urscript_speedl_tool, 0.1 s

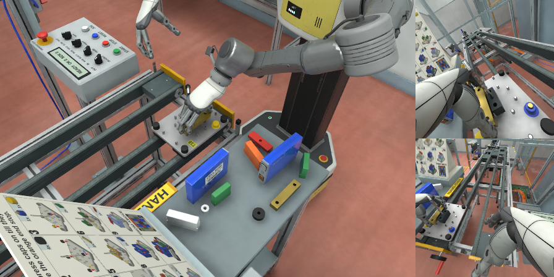R -146 642 926, 49 85 -19, -74 29 -60, 104, tips 9 -10 133, 25 112 135, 7 113 135, -11 113 131. L -38 744 687, -12 99 8, 71 3 70, 94, tips 10 4 134, 25 -96 137, 7 -116 135, -11 -102 132. Base. Camera 815, 0 78 63, 100 0 0

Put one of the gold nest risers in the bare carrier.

speedl(in_tool([0.000, 0.000, 0.000, 0.00, 0.00, 0.00]), a=5) # right
rq_move(0) # right
set_thumb([0.000, 0.000, 0.000]) # right
set_index([0.000, 0.000, 0.000]) # right
set_middle([0.000, 0.000, 0.000]) # right
set_ring([0.000, 0.000, 0.000]) # right
speedl(in_tool([-0.003, -0.004, 0.026, 0.00, 0.00, 0.00]), a=5) # left
rq_move(60) # left
set_thumb([0.000, 0.000, 0.000]) # left
set_index([0.000, 0.000, 0.000]) # left
set_middle([0.000, 0.000, 0.000]) # left
set_ring([0.000, 0.000, 0.000]) # left
set_base([0.000, 0.000, 0.00])
